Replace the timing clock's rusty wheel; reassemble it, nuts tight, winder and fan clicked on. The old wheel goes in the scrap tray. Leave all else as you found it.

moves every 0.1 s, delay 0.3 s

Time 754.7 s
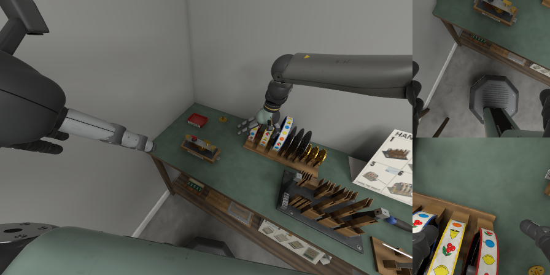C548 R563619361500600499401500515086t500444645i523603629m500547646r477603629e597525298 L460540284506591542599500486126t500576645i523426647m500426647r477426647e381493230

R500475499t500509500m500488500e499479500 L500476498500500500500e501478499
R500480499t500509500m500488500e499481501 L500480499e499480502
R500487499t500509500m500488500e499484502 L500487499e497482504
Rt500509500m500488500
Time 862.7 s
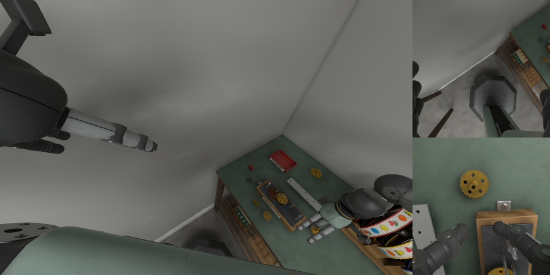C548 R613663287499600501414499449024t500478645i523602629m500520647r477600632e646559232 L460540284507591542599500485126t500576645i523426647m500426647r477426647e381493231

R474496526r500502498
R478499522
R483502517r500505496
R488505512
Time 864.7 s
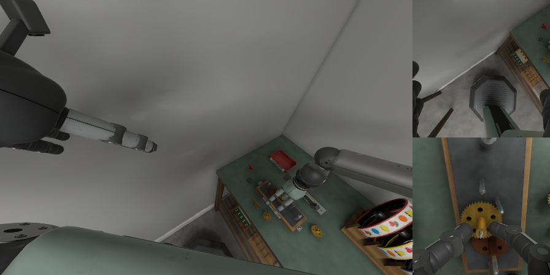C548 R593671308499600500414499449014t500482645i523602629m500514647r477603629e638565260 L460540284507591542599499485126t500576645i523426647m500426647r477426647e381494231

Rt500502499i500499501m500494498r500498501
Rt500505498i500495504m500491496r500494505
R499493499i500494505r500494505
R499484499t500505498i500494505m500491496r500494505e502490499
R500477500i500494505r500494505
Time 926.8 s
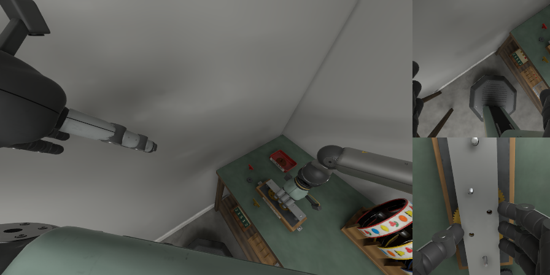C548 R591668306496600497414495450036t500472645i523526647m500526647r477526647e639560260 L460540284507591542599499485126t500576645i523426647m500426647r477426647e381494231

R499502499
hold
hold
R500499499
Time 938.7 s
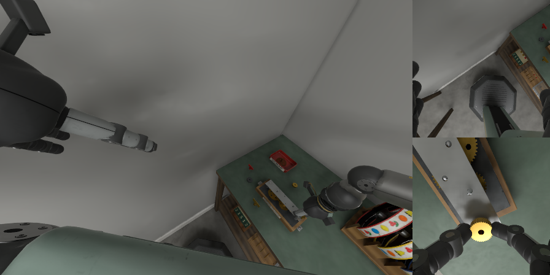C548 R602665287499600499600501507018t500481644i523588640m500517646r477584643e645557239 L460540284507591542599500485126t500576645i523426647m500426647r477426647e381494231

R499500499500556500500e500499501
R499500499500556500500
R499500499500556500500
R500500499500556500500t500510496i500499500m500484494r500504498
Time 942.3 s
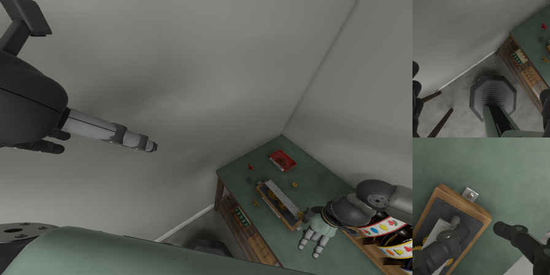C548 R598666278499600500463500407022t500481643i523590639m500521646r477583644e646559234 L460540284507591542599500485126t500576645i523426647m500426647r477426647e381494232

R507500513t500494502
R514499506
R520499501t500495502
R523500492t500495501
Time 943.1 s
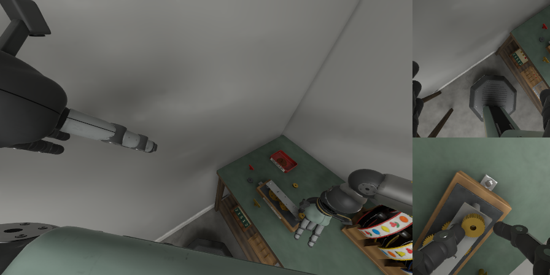C548 R603666284499600500464500407032t500472646i523590639m500521646r477583644e646559232 L460541284507591542599499485126t500576645i523426647m500426647r477426647e381494230

R484499492t500506499
R480499500
R478499507t500502499e498500524
R483499513e497498527
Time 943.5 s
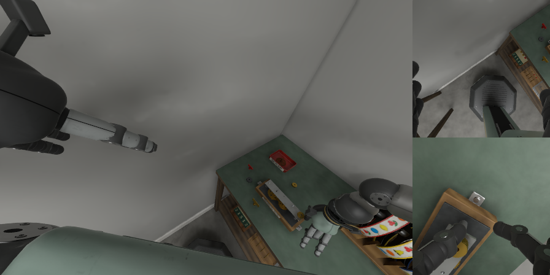C548 R603666278499600500463500407027t500476645i523590639m500521646r477583644e646559230 L460540284507591542599500485126t500576645i523426647m500426647r477426647e381494232

R490499517t500497501
R499500516t500496501
R507500512t500495501
R515499507t500494502
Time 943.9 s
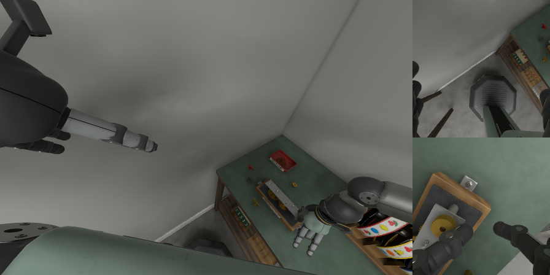C548 R596666280499600500463500407021t500482643i523590639m500521646r477583644e645559239 L460541284507591542599500485126t500576645i523426647m500426647r477426647e381494231

R520499501t500493502
R523500492
R519501484t500499500
R511501481t500503499
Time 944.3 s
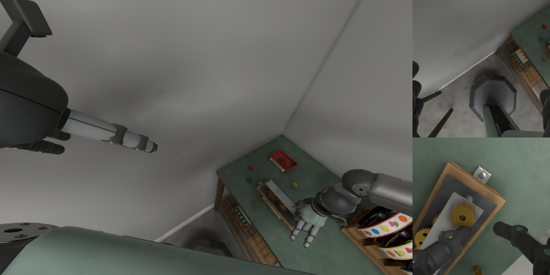C548 R598666285498600501464500407025t500478644i523590639m500521646r477583644e646558238 L460541284507591542599499485126t500576645i523426647m500426647r477426647e382494231

R501500481t500505499
R491499486t500506499
R484498493t500505499
R480499500t500505499
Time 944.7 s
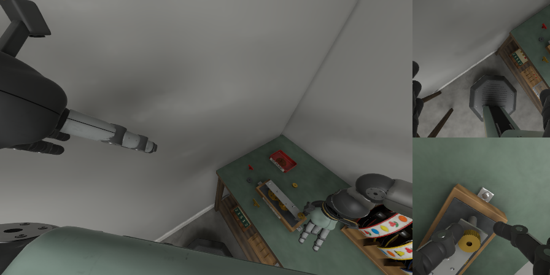C548 R604666280499600500464500407031t500472645i523590639m500521646r477583644e646558230 L460540284506591542599500485126t500576645i523426647m500426647r477426647e380494231

R478499507
R483499514
R490499517t500497501
R499500516t500495501
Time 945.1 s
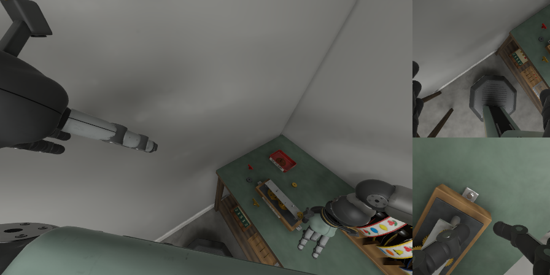C548 R598666278499600500463500407022t500481643i523590639m500521646r477583644e646559235 L460540284507591542599500485126t500576645i523426647m500426647r477426647e381494232

R507500513t500494501
R514499506t500495501
R519499502t500494501
R518500501
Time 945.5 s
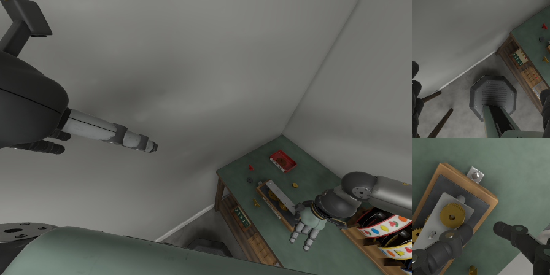C548 R596666283499600500464499407022t500481643i523590639m500521646r477583644e645559240 L460541284507591542599499485126t500576645i523426647m500426647r477426647e381494231

R511500503t500499500
R504499503t500501500
Rt500502500i500504497r500507496
Ri500508494m500501500r500509495
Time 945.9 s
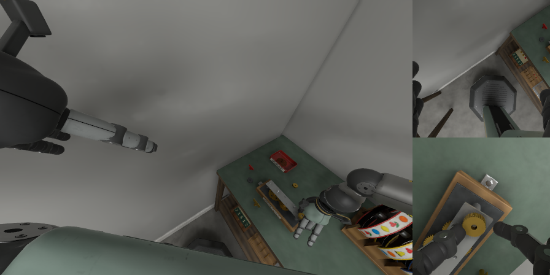C548 R602666286499600500464500407029t500474645i523590639m500521646r477583644e646559237 L460541284507591542599499485126t500576645i523426647m500426647r477426647e381494231

Rr500513491
Ri500505496r500509494
Ri500504496r500511491
R502500494i500505496
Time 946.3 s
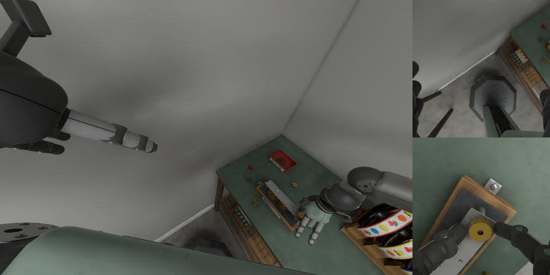C548 R602666287499600500464500407028t500475645i523593637m500521646r477588641e645559238 L460541284507591542599500485126t500576645i523426647m500426647r477426647e381494231

R506500485i500506495r500504497
R506500480r500504496
R503500479m500501501
R495500483r500504496
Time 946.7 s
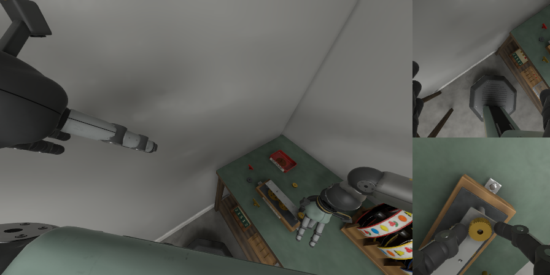C548 R603666285499600500464500407028t500475645i523599632m500522646r477596635e646559235 L460541284507591542599500485126t500576645i523426647m500426647r477426647e381494231

R487499488t500504500r500504497
R481499495t500505500
R478499503e499498521
R478499511t500502500e498499526
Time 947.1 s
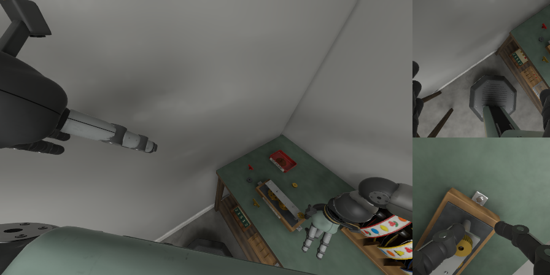C548 R603666278499600500463500407032t500473645i523602629m500523647r477600631e646559230 L460540284507591542599500485126t500576645i523426647m500426647r477426647e380494231

R485499517t500498500
R494500517t500495501
R503500517t500494501
R511499510t500493501
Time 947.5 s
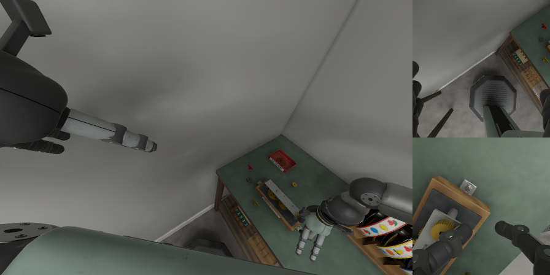C548 R596666280499600500463500407023t500482644i523602629m500523647r477603629e645559239 L460540284507591542599500486126t500576645i523426647m500426647r477426647e381494232

R517499504t500493501
R518500501t500493501
R514500503
R506499505
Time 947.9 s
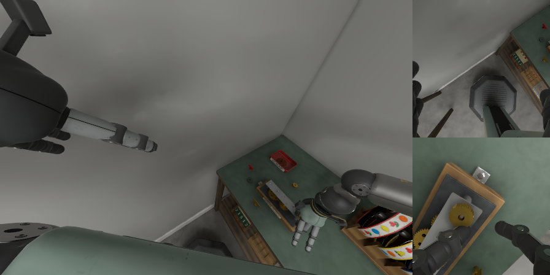C548 R598666285498600500464500407028t500477645i523602629m500523647r477603629e645558239 L460540284507591542599499485126t500576645i523426647m500426647r477426647e381494231

Rt500502500
R499499501t500503500
hold
hold
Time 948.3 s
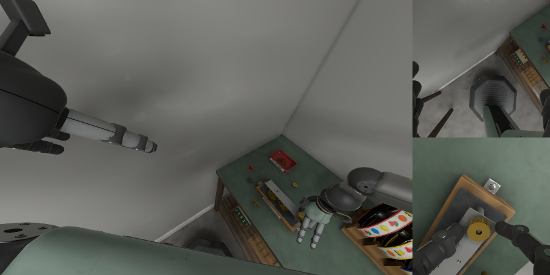C548 R602666287499600500464500407033t500472645i523602629m500523647r477603629e645558239 L460540284507591542599500485126t500576645i523426647m500426647r477426647e381494231

R499499499500482500500t500499500m500502500
R499499499500465500500t500499500
R499499499500458500500
R499500499501457500500e500497501
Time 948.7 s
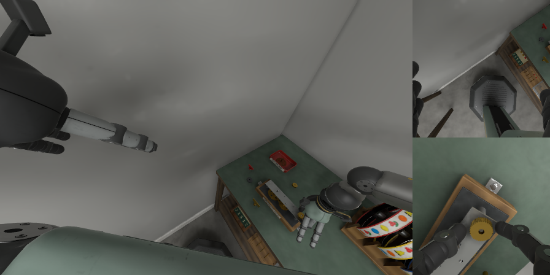C548 R602666287499600500464500407030t500475645i523602629m500523647r477603629e645558238 L460540284507591542599499485126t500576645i523426647m500426647r477426647e381494231

R499500499501457500500
R499499500500458500500t500503500m500497500
R500499499500458499500t500506500m500494500
R500499499500461500500
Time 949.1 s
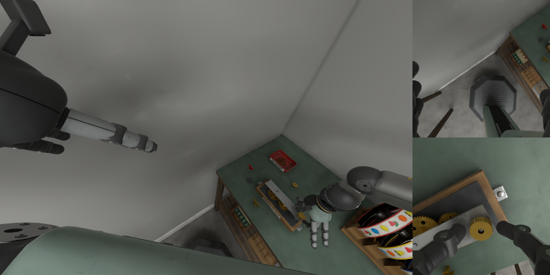C548 R602666287499600500528501404033t500474645i523602629m500525647r477603629e645557239 L460540284507591542599500485126t500576645i523426647m500426647r477426647e381494231

R499499499500476500500t500506500m500494500
R499499499500495500500t500503500m500497500
R499499499500522500500t500506498m500491497r500499501
R499499499500544500500t500511495i500497503m500482492r500496503
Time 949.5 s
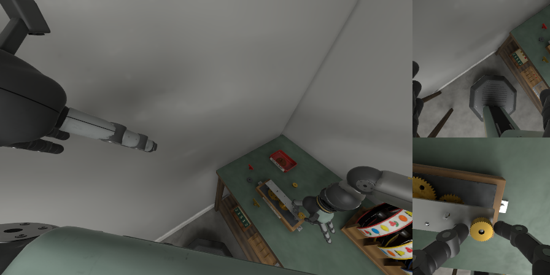C548 R602666287499600500576501435023t500478645i523602629m500520647r477603629e645558239 L460540284507591542599499485126t500576645i523426647m500426647r477426647e381494231

R499499499500553500500t500518492i500493506m500473487r500493506e501499499
R499499499500555500500i500492506r500493505
R499499500500555500500i500493506m500474488r500494505
R499498499500555500500t500517493i500494505r500494505
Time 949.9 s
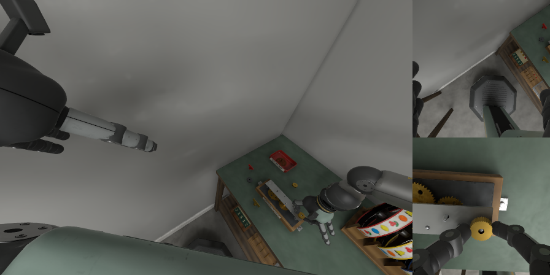C548 R602666287499600500545500410018t500481645i523601630m500517646r477600631e645558239 L460540284507591542599500485126t500576645i523426647m500426647r477426647e381493231

R499498499500556500500i500493504r500493504e500498501
R499498499500556500500r500494504
R499498499500555500500i500497502r500495503
R499498499500555500500r500493504
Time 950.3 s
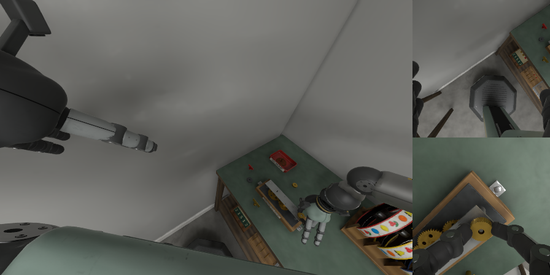C548 R602666287499600500475500403017t500482644i523594636m500517646r477594636e645559238 L460540284507591542599500485126t500576645i523426647m500426647r477426647e381494231

R499498499500555500500
R499498499500555500500
R499498499499556500500r500496502
R499498499499556500500e500498503
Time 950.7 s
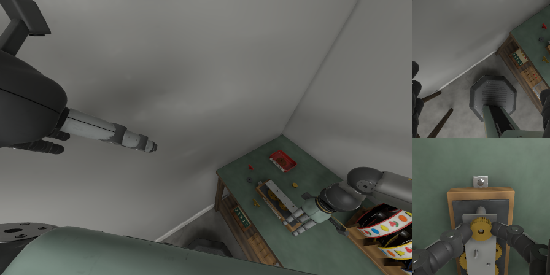C548 R602666287499600500407499463017t500482644i523586642m500517646r477585642e645559238 L460540284507591542599500485126t500576645i523426647m500426647r477426647e381494231

R499498499500556500500
R499498499500552500500
R499498499500532500500r500498501
R499498499500513499500
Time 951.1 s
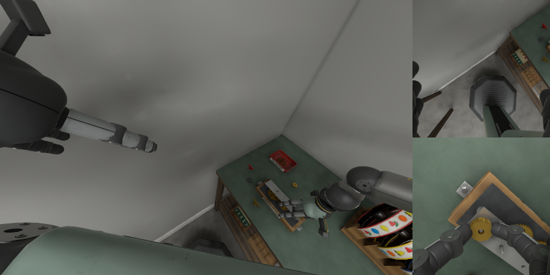C548 R602666287499600500410499543018t500481644i523586642m500517646r477581644e645559238 L460540284507591542599500485126t500576645i523426647m500426647r477426647e381494231

hold
hold
hold
hold
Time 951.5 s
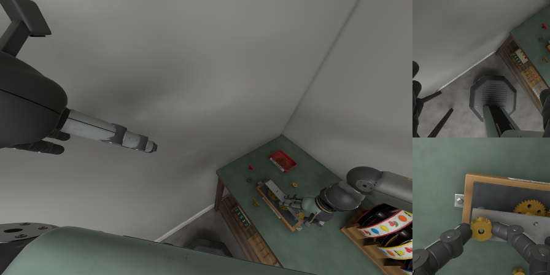C548 R602666287499600500433500574018t500481644i523587642m500517646r477579645e645560239 L460540284507591542599500485126t500576645i523426647m500426647r477426647e381494231

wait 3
R499497499500496500500t500509497i500501499m500486495
R499497499500492500500t500501500i500501500m500499500
R499497499500494500500t500499500m500501500
Ri500501499
